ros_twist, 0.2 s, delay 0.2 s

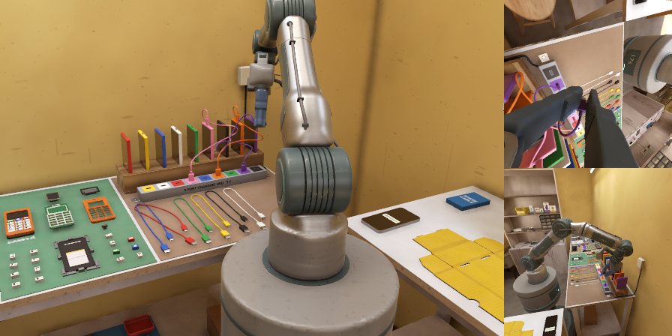R 586 24 189, -49 11 -86, -85 17 50, 11. Base. Camera -764 212 622, 91 -11 -39, -11 -99 3

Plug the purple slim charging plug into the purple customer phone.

twist: {linear: {x: 0.117, y: -0.006, z: 0.054}, angular: {x: 0.36, y: -0.39, z: 0.40}}
gripper: {position: 0.008}
cmd_vel: {linear: {x: 0.000, y: 0.000}, angular: {z: 0.00}}
